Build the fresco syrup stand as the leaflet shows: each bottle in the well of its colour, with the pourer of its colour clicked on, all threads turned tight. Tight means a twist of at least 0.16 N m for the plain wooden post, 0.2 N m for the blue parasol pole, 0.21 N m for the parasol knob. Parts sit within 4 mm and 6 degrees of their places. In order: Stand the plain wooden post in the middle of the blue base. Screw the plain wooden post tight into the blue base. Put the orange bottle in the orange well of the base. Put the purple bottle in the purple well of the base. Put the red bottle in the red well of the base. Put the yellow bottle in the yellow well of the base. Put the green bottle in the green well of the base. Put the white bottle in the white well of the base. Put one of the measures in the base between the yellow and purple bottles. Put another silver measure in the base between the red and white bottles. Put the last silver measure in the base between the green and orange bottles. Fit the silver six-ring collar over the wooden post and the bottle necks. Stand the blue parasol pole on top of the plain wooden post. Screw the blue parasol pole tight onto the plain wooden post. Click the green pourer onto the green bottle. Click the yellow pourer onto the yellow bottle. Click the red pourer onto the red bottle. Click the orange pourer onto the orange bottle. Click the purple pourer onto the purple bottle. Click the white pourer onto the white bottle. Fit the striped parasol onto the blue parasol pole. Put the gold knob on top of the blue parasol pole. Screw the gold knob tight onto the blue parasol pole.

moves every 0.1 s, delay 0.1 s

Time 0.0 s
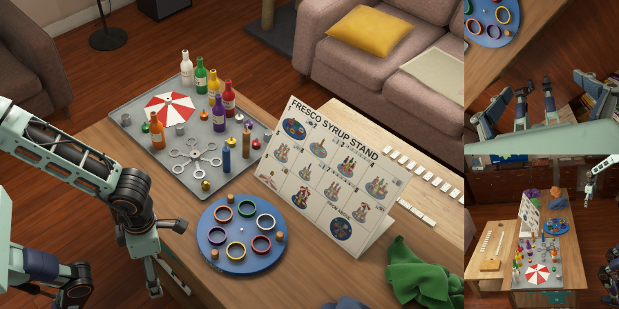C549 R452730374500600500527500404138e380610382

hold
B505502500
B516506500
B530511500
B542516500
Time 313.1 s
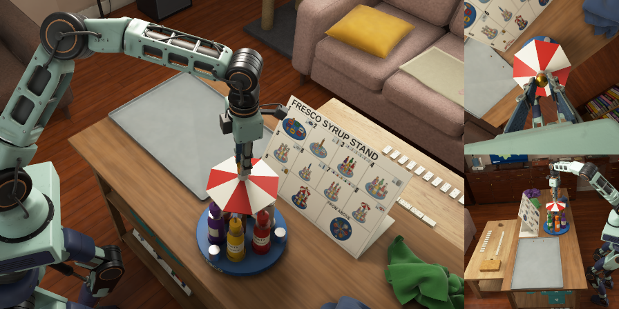C549 R503707430500600499530499405028e417628445

hold
hold
R500502500500503500500
R500503500500521500500e501506509
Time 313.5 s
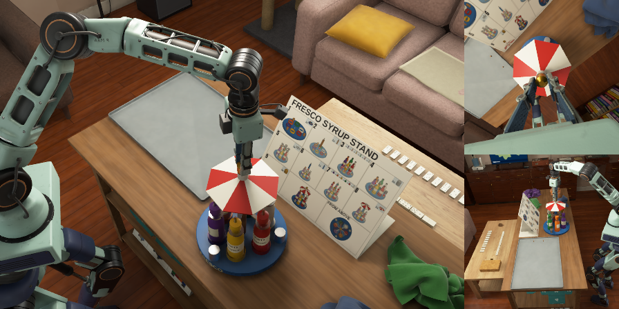C549 R503707430500600499529499404027e417628446

R500503500500541500500
R500503501500549500500
R500503500500551500500e502513514
R500503500500552500500
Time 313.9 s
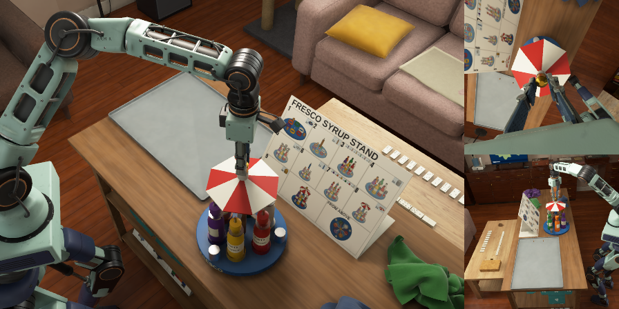C549 R503707430500600499471499404027e418630449

R500503501500552500500
R500503500500551499500e502513514
R500503501500551499500
R500503501500551500500
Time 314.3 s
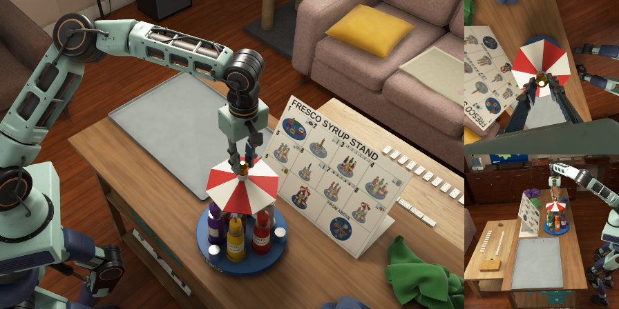C549 R503707430500600499413499451027e419636455

R500502500500552499500e503515512
R500502501500552499500
R500502501500552499500
R500502500500552499500e503514510
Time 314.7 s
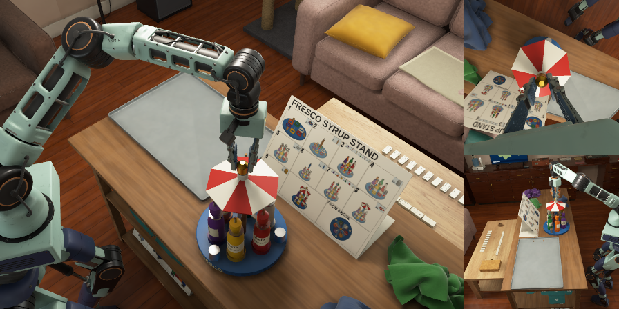C549 R503707430499600499403500526027e421641459

R500502501500551499500
R500502501499551499500
R500502500499552499500e504515509
R501502500499551499500
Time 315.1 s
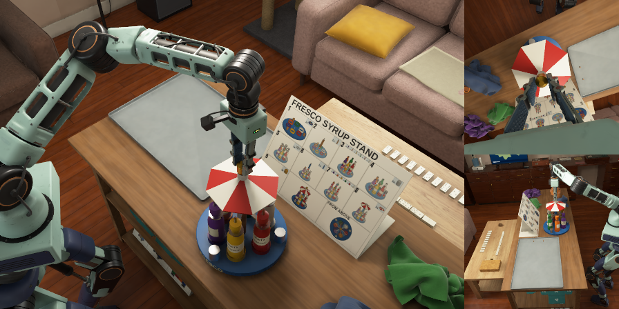C549 R503707430500600500449500586027e422646462

R501502501499547500500
R500502500499530500500e502510505
R500502500499511500500
hold
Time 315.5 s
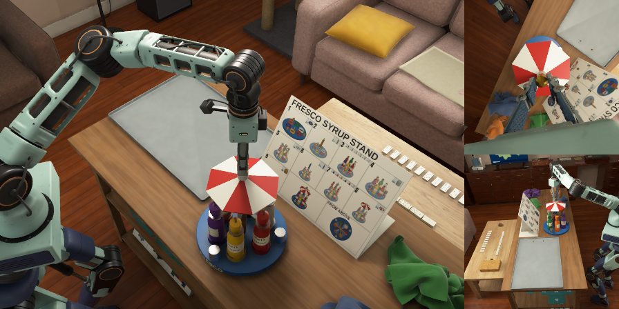C549 R503707430500600500501500600027e424651464

R500502500499501500500
hold
R500502500499500500514
hold
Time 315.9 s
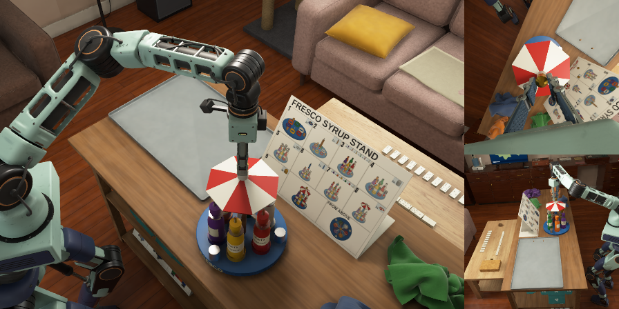C549 R503707430500600500502500600029e424651464

hold
hold
R500500500500496500500
R501500500500477500500
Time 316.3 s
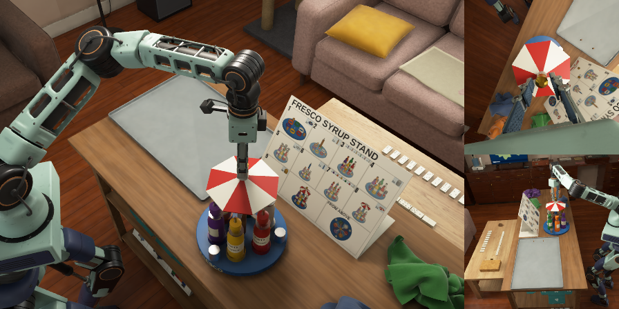C549 R503708430500600499501501600041e423652465

R501500500500457500500e497490495
R500499500500447500500
R499500500500446500500e496488495
R500500500500445500500
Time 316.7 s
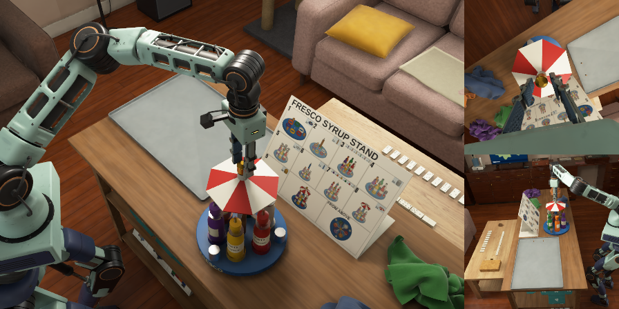C549 R503708430500600500440500580041e422648463

R500500500500446500500
R500499500500446500500e496487492
R500500500499446500500
R501500500499446500500
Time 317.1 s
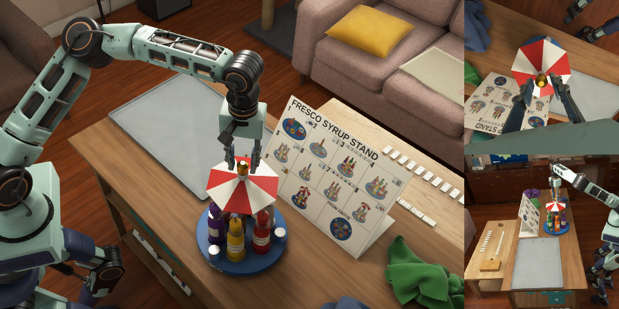C549 R503708430500600500401500510041e420642460

R500500500500445500500e497487490
R500499499500445500500
R500500500500446501500
R500500500500445501500e497488488
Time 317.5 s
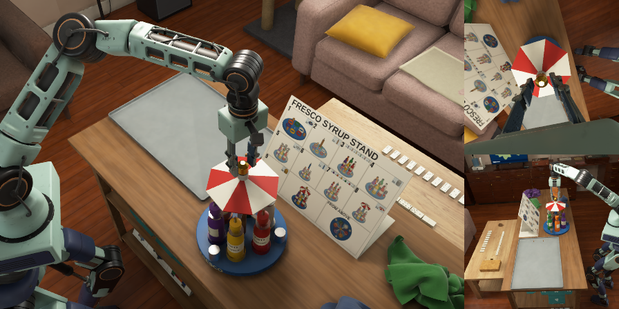C549 R503708430500600500433500426041e419634453

R500500500500445500500
R500500500500445500500
R500499499500446500500e497489487
R500500500500446500500
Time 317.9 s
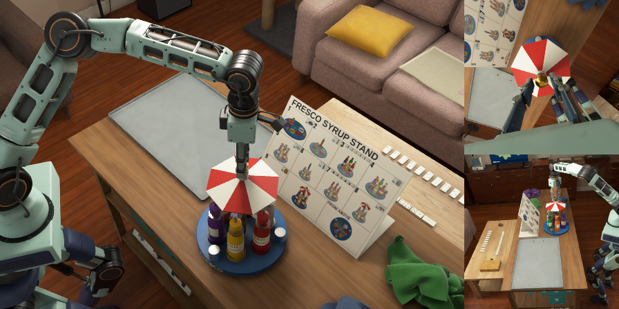C549 R503708430500600500500500400041e418630449

R500500500499445500500
R500500500499445500500e498491488
R500500500500447500500
R500500501500446501500
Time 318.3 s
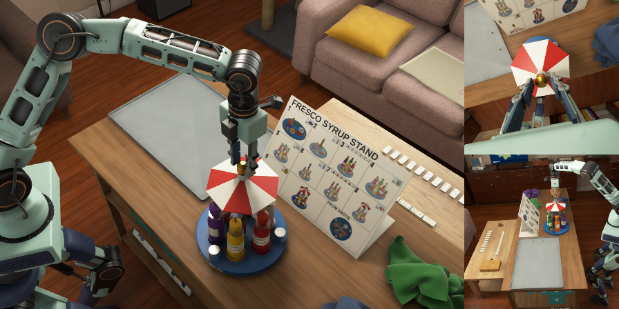C549 R503708430500600499581499441041e417625442

R500499499500446500500e500493487
R500499500500445500500
R499500500500446500500
R500500500500445500500
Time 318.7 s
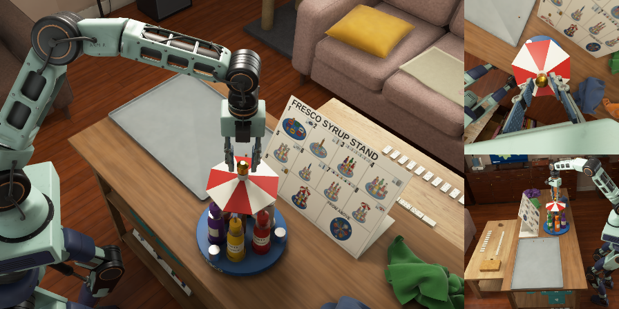C549 R503708430500600499600500509041e417622437

R500500499500445500500e501496490
R501500500500446500500
R500500501499449500500
R500500500499469500500
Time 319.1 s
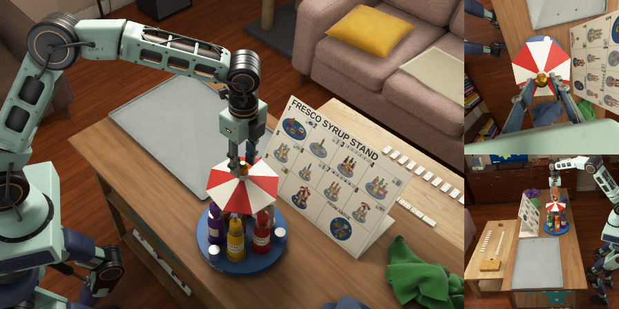C549 R503708430500600500561500579041e417620432

R500500500500489500500
hold
R500500500500500500460
hold
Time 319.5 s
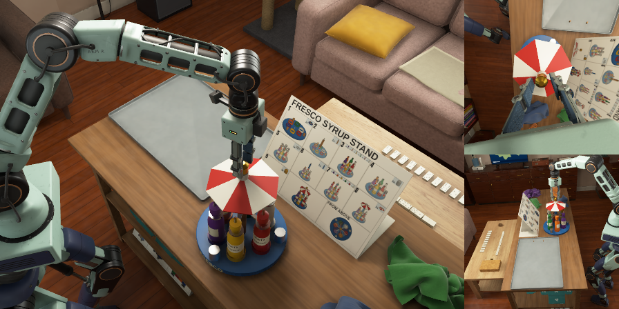C549 R503708430500600499545501589041e417620430

hold
hold
hold
hold
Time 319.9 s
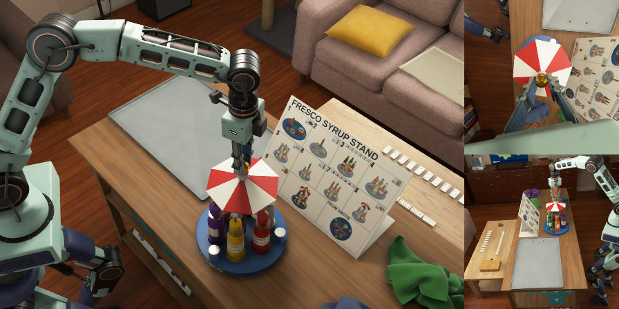C549 R503708430500600499545501589027e417620430

R500500500500504500500
R500500500500524500500
R500500500500544500500e500504511
R500500500500553500500
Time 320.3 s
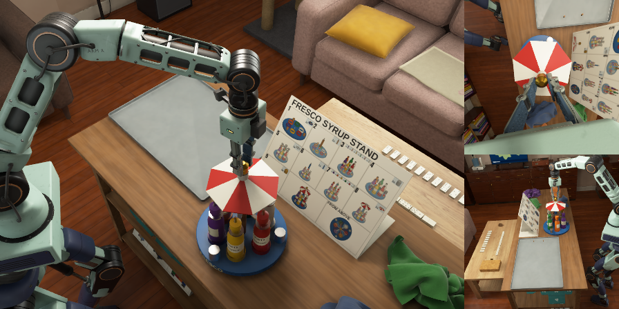C549 R503708430500600499566501575027e417620430

R500500500500554500500
R500500500500555499500e499506514
R500500500500554499500
R500500500500555499500
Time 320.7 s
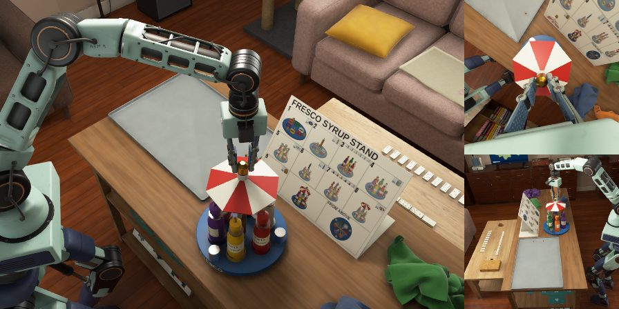C549 R503708430500600499600500502027e417622436

R500500500500554499500e500506514
R500500500500555499500
R500500500500555499500e500508516
R500500500500554499500
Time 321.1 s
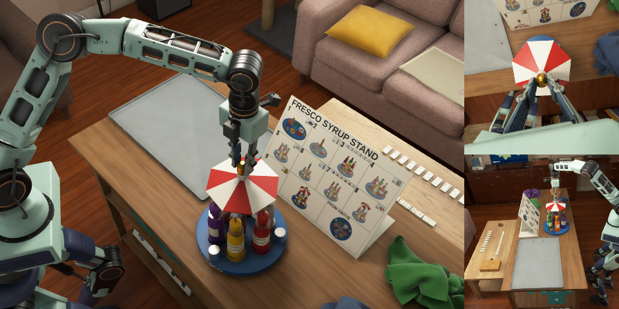C549 R503708430499600500570500428027e417625442

R500500500499555499500
R500500500499554499500e501511515
R500500500500556499500
R500500500500556500500e502513516
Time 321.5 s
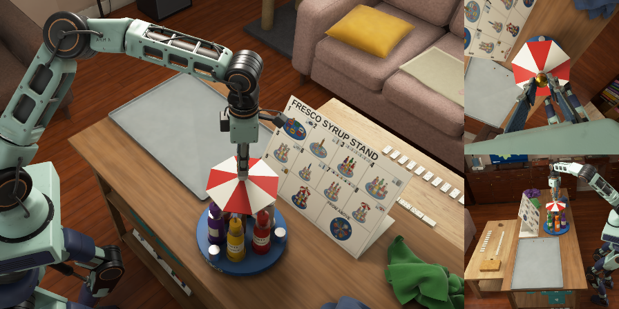C549 R503708430500600500483500401027e418630449

R500500500500554500500
R500500500499554500500
R500500500500555500500e503515513
R500500500500554500500
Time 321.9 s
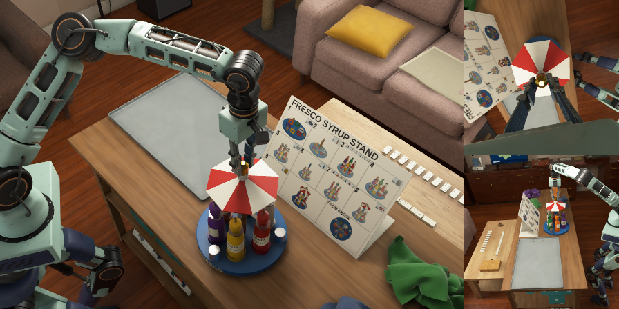C549 R503708430500600499422500438027e419635454

R500500500500555500500
R500500500500555500500e503515511
R500500500500555500500
R500500501500554500500
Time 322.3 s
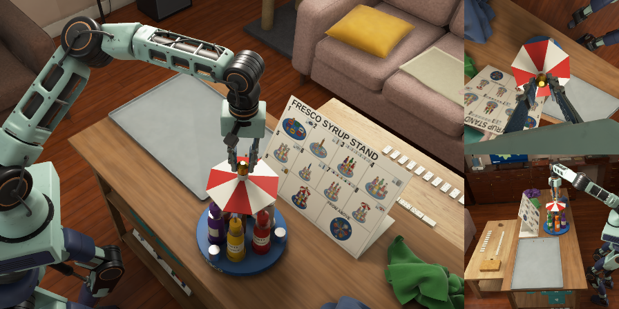C549 R503708430500600499401500516027e420641459

R500500500500555499500e503514509
R500500500500555499500
R500499500500555500500e504514507
R500499500500555500500
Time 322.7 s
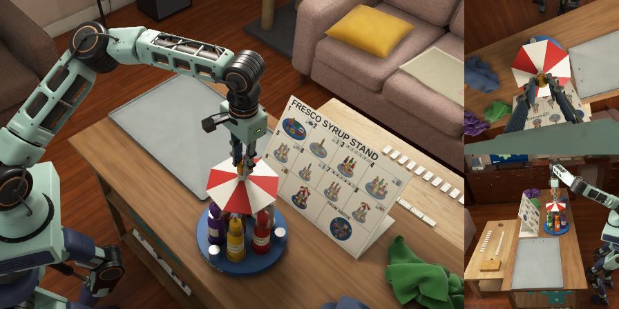C549 R503708430500600500445500584027e422647462

R500499500500551499500e503513506
R500499500500531499500
hold
R500499500500502500500
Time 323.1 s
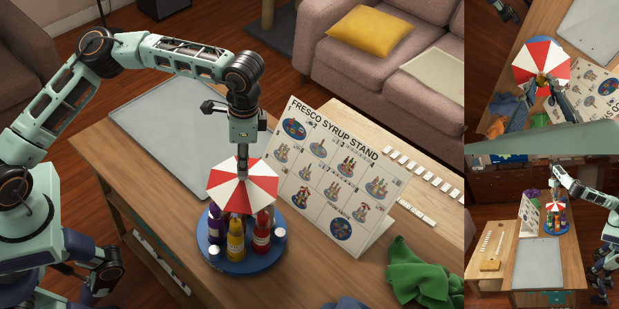C549 R503708430500600500501500600027e424652465

hold
hold
R500499500499500500514
hold
